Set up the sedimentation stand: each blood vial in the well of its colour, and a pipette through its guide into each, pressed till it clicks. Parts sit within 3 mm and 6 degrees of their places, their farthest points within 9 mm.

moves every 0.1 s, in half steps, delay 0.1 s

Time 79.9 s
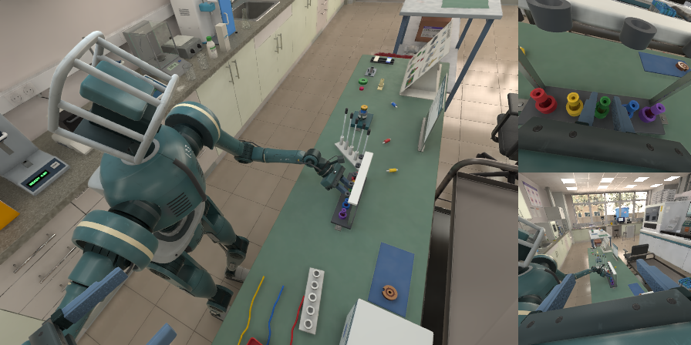C549 R453581271563511577578485439110e375636238 L568719402570556455446499416027e459697450

L472476520
L460462538500498500500
L459450556500494500500
L475448576500486498500
L495450592500480498500e476490532
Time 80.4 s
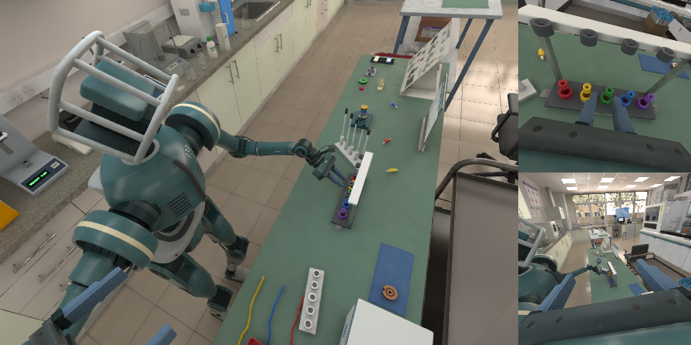C549 R453581271563511577578485439110e375636238 L560710412571556458449500414027e452696458

L507450598500478498500
L511450600500476498500
L511450600500476498500
L509452600500476498500
L509452598500476498500
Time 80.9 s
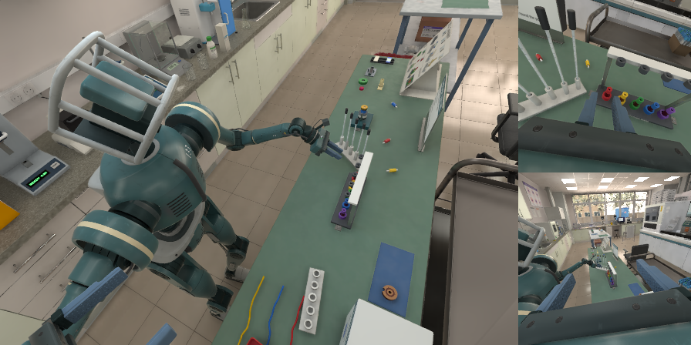C549 R453581271563511577578485439110e375636238 L561696439580555474469500405027e448692466

L509452600500476498500
L507450600502476496500
L507450600502476496500
L507452600500476498500
L509452598500476498500
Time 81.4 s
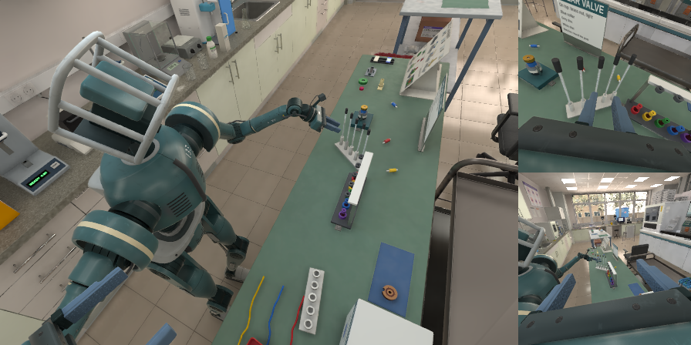C549 R453581271563511577578485439110e375636238 L563683466585552493491501400027e448687473

L511460588502478498500
L515468574502482498500
L517484548500488498500
L516498524
hold
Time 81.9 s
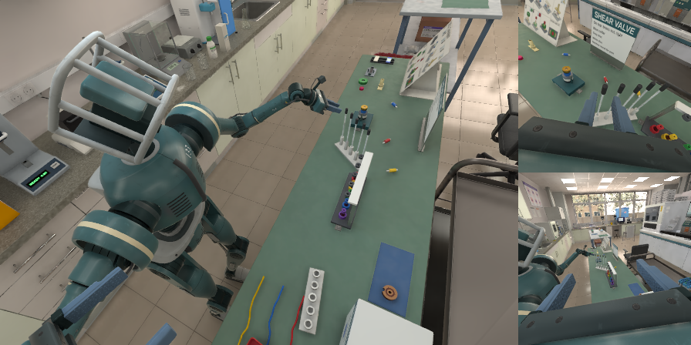C549 R453581271563511577578485439110e375636238 L567675485586551506506501400027e452682477

hold
L500500500
hold
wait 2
L516508498496498502500
L532516498494496502500
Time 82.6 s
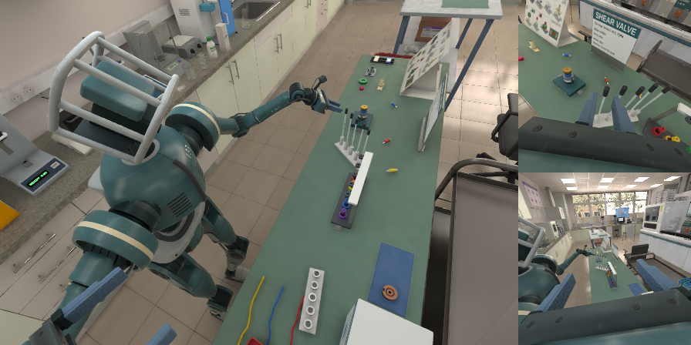C549 R453581271563511577578485439110e375636238 L568675486586551506507501400027e453681477

L538520500
L536522502
L526518502498500500500
L518510500
L508504500
